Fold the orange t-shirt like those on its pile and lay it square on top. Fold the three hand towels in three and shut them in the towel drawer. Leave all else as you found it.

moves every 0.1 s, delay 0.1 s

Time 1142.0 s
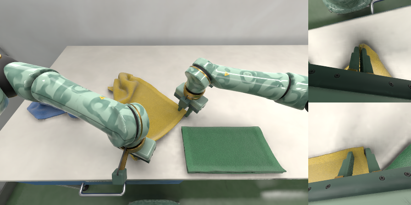C552 R534619329495600505568507427029e602557295 L489614283500600500409500541004e420547304 E500552

hold
R500500500500500500497
hold
R500500500500500500497
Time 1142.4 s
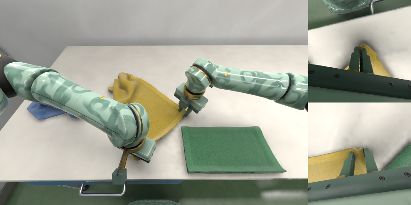C552 R534619329495600505568507427023e602558295 L489614283500600500409500541004e420547304 E500552

hold
R500500499500500500497
hold
R500501499500500500497
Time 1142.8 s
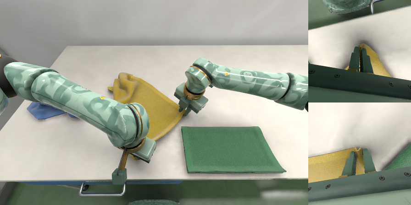C552 R534619329495600505568507427017e602558295 L489614283500600500409500541004e420547304 E500552

hold
R500500500500500500497
hold
R501501499499500499497
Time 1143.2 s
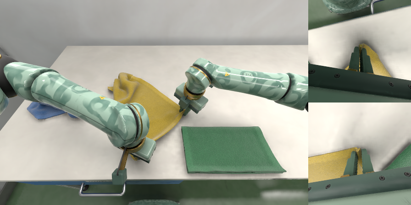C552 R534619329495600506568508427012e602558295 L489614283500600500409500541004e420547304 E500552

hold
R500500499500500500497
hold
R500501500
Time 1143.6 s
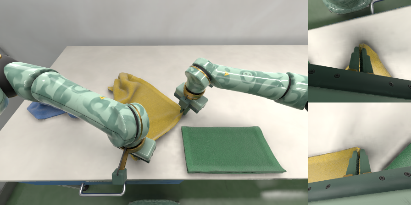C552 R534619329495600505568507427005e602557295 L489614283500600500409500541004e420547304 E500552

hold
hold
R500501500500500500490
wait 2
R500493500499500499500 L499494502500506500500
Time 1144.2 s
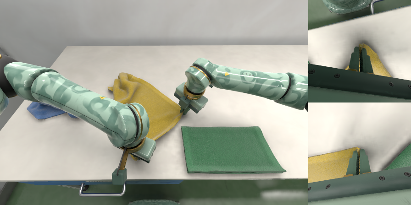C552 R534619329495600505568507427004e602558295 L489614283500600500409500541004e420547304 E500552

R499485501 L498489505500512500500
R499480502498501498500 L497486506500514500500
R499480501498501498500 L497486505500514500500
R499480501498500498500 L497487505500514500500
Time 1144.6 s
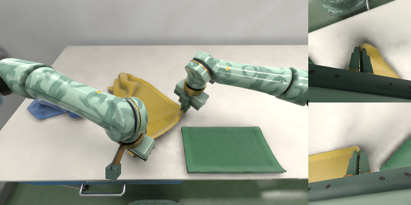C552 R534613330497600503568504427004e600553297 L488610285500600500417500555004e418544303 E500552

R499480501498500498500 L497487505500513500500
R499480501 L497487505500513500500
R499480502499501499500 L496485506501514501500
R499475502500504499500 L494479512502512501500
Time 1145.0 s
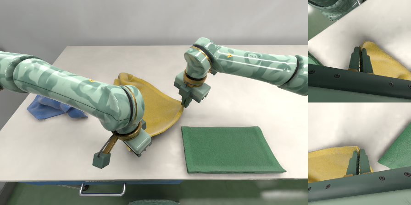C552 R533604331499600501568502426004e599548299 L486604287501600500429501571004e416540303 E500552

R499470503502507500500 L491472517503510502500e491482496
R500468504503508502500 L490469520503508502500
R501468504503509502500 L490469520504508503500
R500468504503509502500 L491468520504509503500
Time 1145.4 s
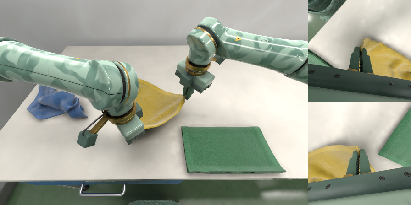C552 R533592332498600504560505420004e600541299 L483593295499600503440496580004e411532301 E500552

R500468504503509502500 L490467521504509503500
R500468504503509502500 L490468520503509502500
R500467504503509502500 L490468521504509502500
R500467505503509502500 L490468521504508503500e495485494
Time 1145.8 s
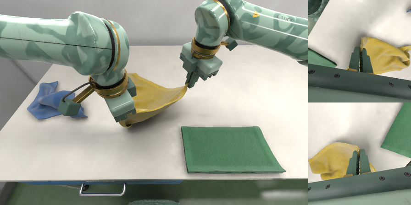C552 R533578334496599509549510413004e600535299 L478579304497600509451491587004e408523297 E500552

R500467505504509502500 L490467520504508503500
R500468504504509502500 L491468520504509503500
R500468504504508501500 L491468520504509502500
R499467504505508501500 L492467520505508502500
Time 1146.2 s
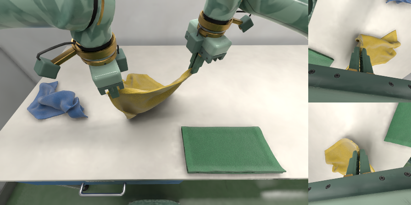C552 R533565336494599515537516408004e599528298 L474565312495599514463485592004e406517295 E500552

R499465504506508502500 L493465520507507502500
R499465503507508502500 L494465519508507502500
R499465503507508501500 L495465519508508502500e500490496
R498465503507507501500 L494465519507508502500e502491497
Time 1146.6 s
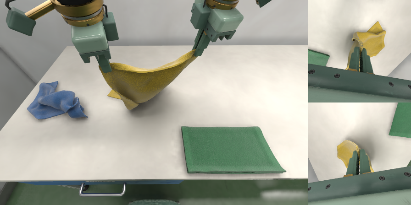C552 R533550338494597524526525407004e598520297 L471550321495597524474475593004e405511292 E500552

R498465503508507502500 L494465519507507502500e502491497
R499465503508508502500 L495465519508507502500
R499464503507508501500 L495464519508508502500
R499464503507507501500 L494465519508508501500
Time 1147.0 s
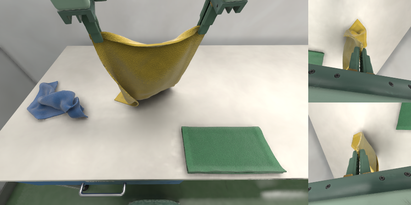C552 R532535339495594535515535408004e596511295 L469535329495594534485466593004e406507291 E500552

R499464503508507501500 L494464519508507501500
R500462505509506501500 L496462518509505501500
R500460507510504501500 L499460515511504501500
R501459508511503501500 L500459514512503501500e510492501
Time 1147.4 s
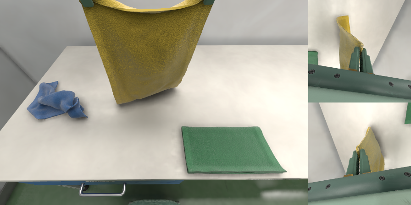C552 R532519341497589545506546411004e593502292 L467520338498589545494455589004e409503290 E500552

R501458508511503501500 L499458515511503500500
R501458507511504500500 L499458515511503500500
R500461507510503500500 L499461513511503501500e508488496
R500475504507502500500 L500476507e504490495
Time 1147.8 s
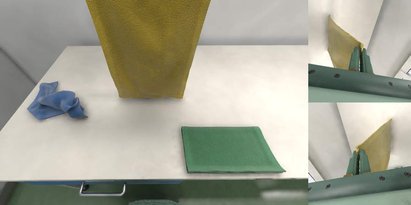C552 R532502345499581558502558419004e589494288 L466503344499582558498442582004e413499290 E500552

L500490502503501500500
L500499501
hold
R500499499
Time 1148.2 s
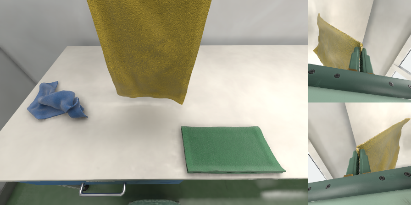C552 R532498346500579562501562421004e588493287 L466498345500579561499439579004e413498289 E500552

R500494498e501495497 L500495497501500500500e498491494
R500486497501500500500e501485493 L501487497e496476485
R500478496e500476489 L501478496e497466481
R500474496e499473489 L500474496501500500500e500466483
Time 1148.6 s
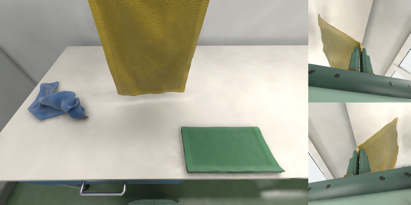C552 R532497347500579562501562421004e588490286 L466498346500579561499439579004e413493285 E500552

R500476499e498474490 L500476499e501471487
R500483502e499478493 L500482502e501476491
R500491503e500486496 L500491503500500500500e501485495
R500498502500500501500e500495498
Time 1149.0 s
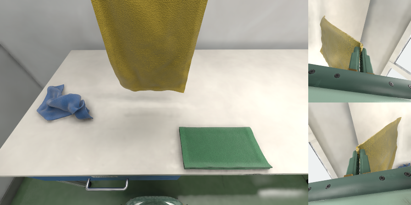C552 R532498351500579562501562421004e587490287 L466498351499579562499438579004e413492286 E500552

L500500501
hold
hold
hold
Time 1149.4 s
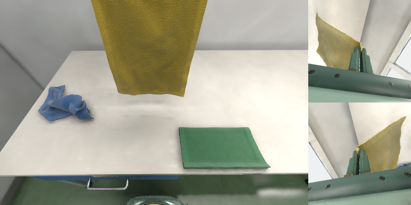C552 R532498352499579561500562421004e587490287 L466499351500579562499438579004e413492285 E500552

hold
hold
hold
B499502500
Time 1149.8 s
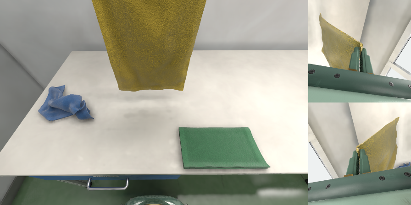C552 R532498351499579562500562421004e587490287 L466499351500579562499438579004e413492286 E500552

B497510500
L499499498 B493521500
B490531499
B489535499
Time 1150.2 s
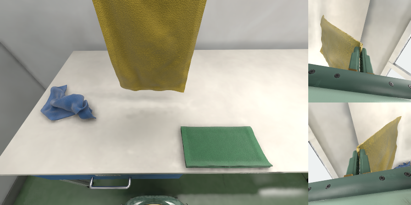C552 R532498352499579562500562421004e585490286 L466499351499579562499438579004e410492285 E500552

B489534499
B491527500
B495516500
hold
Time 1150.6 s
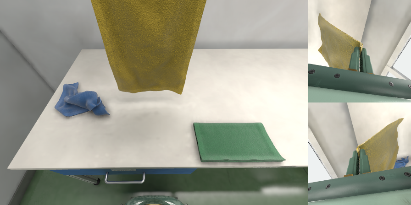C552 R532498351500579562501562421004e588490287 L466499351500579562499438579004e413492286 E500552

hold
hold
hold
hold
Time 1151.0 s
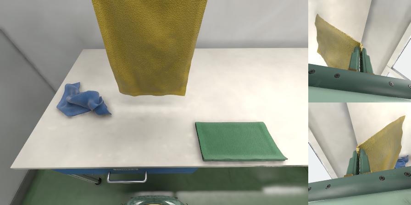C552 R532498351499579562500562421004e587490287 L466499351499579562499438579004e413492286 E500552

R500500508501500500500 L500501508501500500500
R502502518502500500500 L502502518502500500500
R502503523502500500500 L503502523
R502502523503500500500 L502502522503500500500
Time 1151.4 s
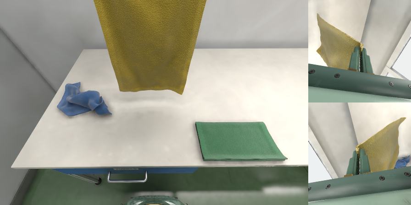C552 R533499356499578562501562422004e585492289 L466499356499578562499438578004e416494289 E500552

R502500521 L501501521
R501500521503500500500 L501501520503500500500
R501502522503500500500 L502501521503500500500
R502502522503500500500 L502502522503501500500
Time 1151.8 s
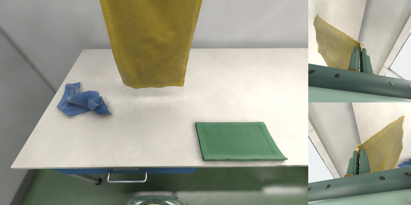C552 R533499366500576565501565424004e582494292 L467500365499576564499436576004e420497292 E500552

R501501521503500500500 L502501522503501500500
R501502520 L501502519503500500500
R501507514502500500500 L501506513
R500512508 L500512508
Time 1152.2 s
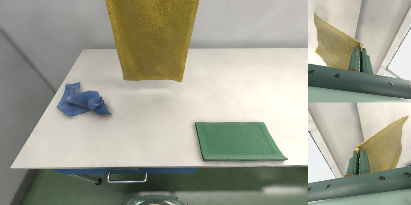C552 R534501375500575566501566425004e579496295 L467502374499575567499433575004e424500295 E500552

R500514505 L500515505
R500514504 L500514504
R500509502 L500509503
hold
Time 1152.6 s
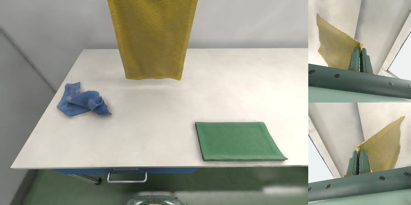C552 R534507377500574567501567426004e580500296 L467508377499574567500433574004e423503297 E500552

hold
hold
hold
L500499499
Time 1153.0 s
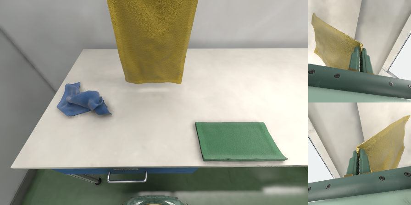C552 R534507378500574567501567426004e580500296 L468508377499574567500433574004e423503297 E500552

hold
R500501497 L500501496
R500510488 L500510488
R500518480 L500518480500500500500
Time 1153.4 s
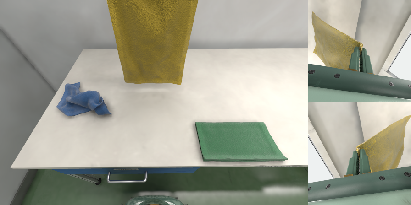C552 R534508377500574567501567426004e583500296 L468509376499574567499433574004e420504296 E500552

R501519477498500500500 L499519477498500500500
R501516478497500500500 L499516478497500500500
R500516478496500500500 L499515479496500500500
R500516478496500500500 L500515479496500500500
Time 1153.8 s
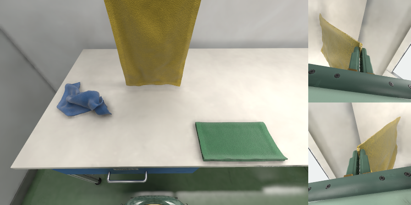C552 R534516368500575566501566425004e590503295 L468517367500576565499435576004e413506295 E500552

R501519477495500500500 L500518477496500500500
R501521477495500500500 L500521476495500501500
R500522476495500500500 L500523476495500500500
R500523476495500500500 L500523476495500500500
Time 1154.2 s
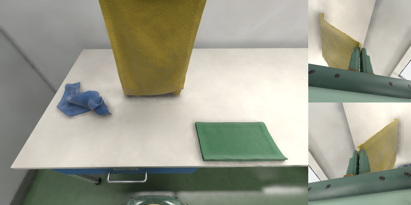C552 R534525358499580561501561420004e595506294 L468525358499580560499440580004e407507292 E500552

R500523476495501500500 L499523476494500500500
R500523476494500500500 L500523476494500500500
R501522476494500500500 L500523476494500500500
R501523475494500500500 L500523476494501500500
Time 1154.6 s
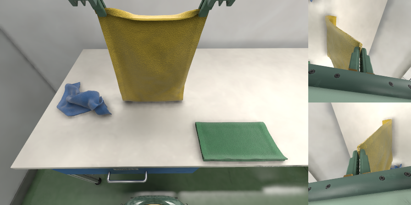C552 R534535348499584555501555416004e600509293 L468535348500584555499445584004e403508291 E500552

R500523476493500500500 L500523476494501500500
R500523476493500500500 L499524476493500501500
R500523476493500500500 L499523476493500501500
R501523476494500500500 L500523476493500500500
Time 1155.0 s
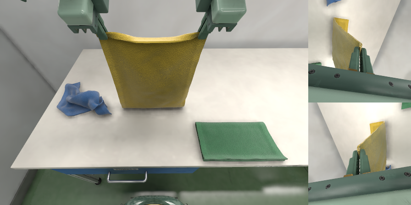C552 R534545338499588547501547412004e603513293 L468546338499588547500453588004e400510289 E500552

R500523476494500500500 L500523476493500500500
R500523476493500500500 L500523476494500500500
R501523476493500499500 L500523476494500500500
R501523475493500499500 L500524476493500500500
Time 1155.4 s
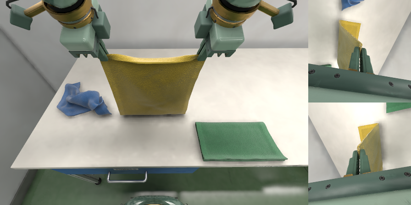C552 R534555328499592539501539408004e605518294 L468556328500592540499460592004e398512289 E500552

R500523476494500500500 L500523476493500500500
R500523476493500500500 L500523476493500500500
R500524475492500500500 L500524475493500500500
R500525475492500500500 L499524475492500500500
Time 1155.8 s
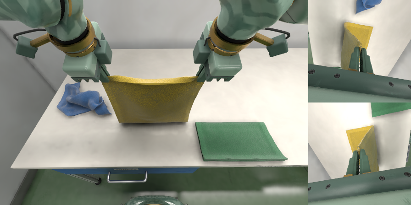C552 R534565318500595531501531405004e606524295 L468566318500595531499469595004e397515289 E500552

R501525475492500500500 L499525475491500500500
R501524475492500500500 L500525475491500500500
R500524475491500500500 L500525475492500500500
R500525474491500500500 L500524475492500500500
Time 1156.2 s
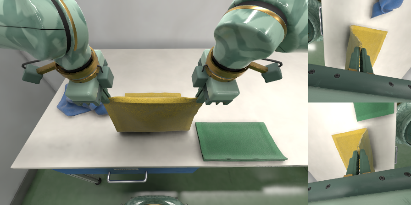C552 R535576308500598520501520402004e606531295 L468577307500598520499480598004e396520290 E500552

R500524475492500500500 L500524475492500500500
R500524475492500500500 L500524475491500500500
R501524475491500500500 L500524475491500500500
R501524475491500500500 L500524476492500500500
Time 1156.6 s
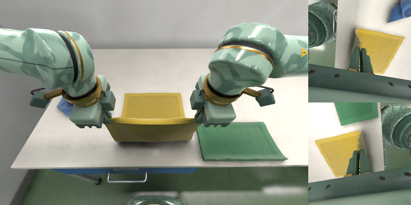C552 R535587298500600509501509400004e607539296 L468587297500600508499492600004e396525292 E500552

R500524475492500500500 L500524475492500500500
R500521477493500500500 L500521477493500500500
R500513486495500500500 L500513486495500500500
L500504495
